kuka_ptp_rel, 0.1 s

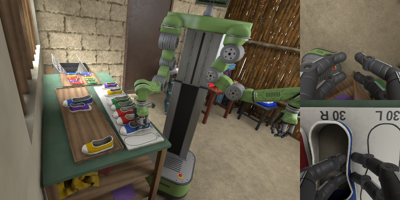R joints 2 -23 54 77 128 144 71, 424 -190 830, -4 8 -100, 62 78 3, 3, tips 19 -10 146, 18 9 146, -18 7 146, -18 -11 146. L joints 72 -24 80 59 114 155 -122, 200 564 930, 0 0 -100, 96 27 0, 12, tips 18 15 147, 18 -14 147, -18 -14 147, -18 14 147. Torso joints 712. Base. Camera 1200 86 1420, -85 -27 -44, -36 92 13

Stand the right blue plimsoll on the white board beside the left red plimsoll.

R: GRIP(8.4)
L: GRIP(12.8)
